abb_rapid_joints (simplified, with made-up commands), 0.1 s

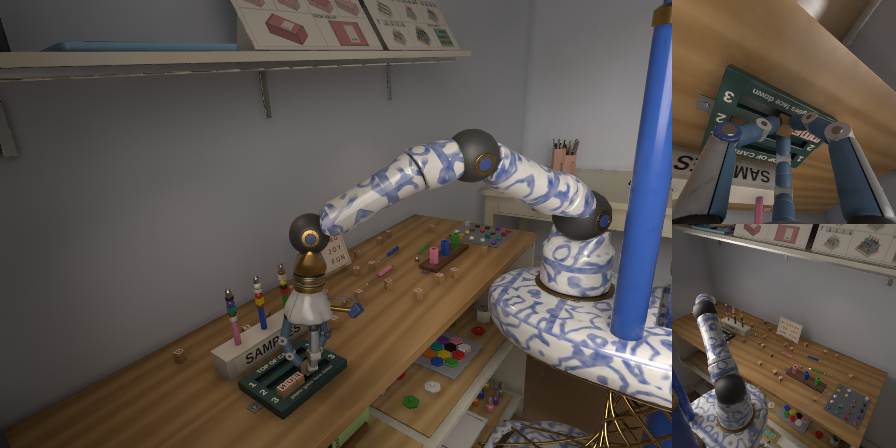R joints -64 54 -14 62 19 58 -43, 392 541 52, 1 16 -99, 0 99 16, 15, tips 0 -14 145, 14 7 146, -15 8 146. Torso joints 475. Base. Camera -112 971 546, 64 -70 -32, -75 -65 -9
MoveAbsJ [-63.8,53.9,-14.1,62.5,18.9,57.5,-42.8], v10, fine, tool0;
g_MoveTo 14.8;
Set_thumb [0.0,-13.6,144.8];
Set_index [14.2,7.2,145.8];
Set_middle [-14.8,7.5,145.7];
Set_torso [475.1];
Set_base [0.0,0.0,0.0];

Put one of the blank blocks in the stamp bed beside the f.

MoveAbsJ [-63.0,54.1,-13.5,62.7,19.4,56.9,-43.6], v40, fine, tool0;
g_MoveTo 0.5;
Set_thumb [0.0,-10.6,143.5];
Set_index [2.3,5.0,140.8];
Set_middle [-2.9,5.2,140.6];
